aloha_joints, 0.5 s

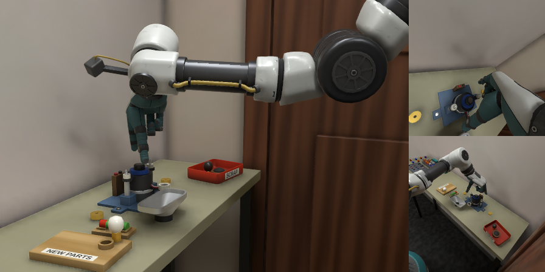R joints 29 14 63 -22 -78 68, 534 -452 104, 0 0 -100, 32 -95 0, 70, tips 15 -12 123, 15 103 125, 6 43 76, -10 40 66, -21 39 60. Torso joints 452. Base. Camera 412 359 284, -1 -98 -18, -100 1 0
[0.508, 0.252, 1.105, -0.377, -1.359, 1.186, 0.73, 0.015, -0.012, 0.123, 0.015, 0.103, 0.125, 0.006, 0.043, 0.076, -0.010, 0.040, 0.066, -0.021, 0.039, 0.060, 0.452, 0.000, 0.000, 0.000]

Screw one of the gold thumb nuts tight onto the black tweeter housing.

[0.456, 0.371, 1.195, -0.226, -1.342, 1.065, 0.39, 0.015, 0.012, 0.124, 0.015, 0.080, 0.126, 0.006, 0.044, 0.074, -0.010, 0.040, 0.066, -0.021, 0.039, 0.059, 0.452, 0.000, 0.000, 0.000]
